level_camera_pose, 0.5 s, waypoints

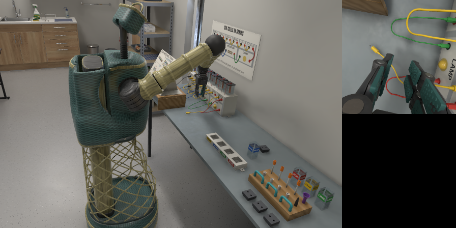R 264 789 1865, -1 100 4, 97 0 23, 32. Base. Camera 957, 2 46 89, 100 -5 0
R566697716499600504597500523032 B500500500

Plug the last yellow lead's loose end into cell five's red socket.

R555704714496600502566501575032
